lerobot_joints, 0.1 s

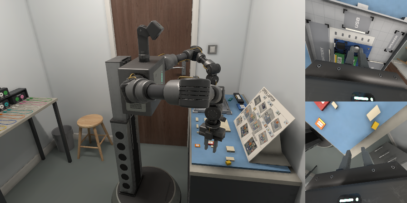R joints 108 37 -117 121 -69 4 103, 453 -259 904, 0 0 -100, 93 -36 0, 31. L joints 103 56 -121 113 -69 -1 60, 448 401 849, 0 1 -100, -100 -9 0, 13. Torso joints 699. Base. Camera 415 -1077 1509, -27 88 -40, 96 27 -4
{"right_j1.pos": 108.3, "right_j2.pos": 37.1, "right_j3.pos": -117.4, "right_j4.pos": 121.0, "right_j5.pos": -68.7, "right_j6.pos": 4.1, "right_j7.pos": 102.6, "right_grip.pos": 28, "left_j1.pos": 102.8, "left_j2.pos": 56.2, "left_j3.pos": -121.0, "left_j4.pos": 112.9, "left_j5.pos": -68.8, "left_j6.pos": -1.4, "left_j7.pos": 59.8, "left_grip.pos": 12, "t1.pos": 699.3, "forward.pos": 0.0, "left.pos": 0.0, "turn_left.pos": 0.0}

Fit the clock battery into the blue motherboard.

{"right_j1.pos": 108.2, "right_j2.pos": 36.7, "right_j3.pos": -117.4, "right_j4.pos": 120.4, "right_j5.pos": -68.8, "right_j6.pos": 4.4, "right_j7.pos": 102.4, "right_grip.pos": 28, "left_j1.pos": 100.7, "left_j2.pos": 55.8, "left_j3.pos": -121.2, "left_j4.pos": 111.3, "left_j5.pos": -67.3, "left_j6.pos": -2.2, "left_j7.pos": 58.6, "left_grip.pos": 12, "t1.pos": 698.8, "forward.pos": 0.0, "left.pos": 0.0, "turn_left.pos": 0.0}
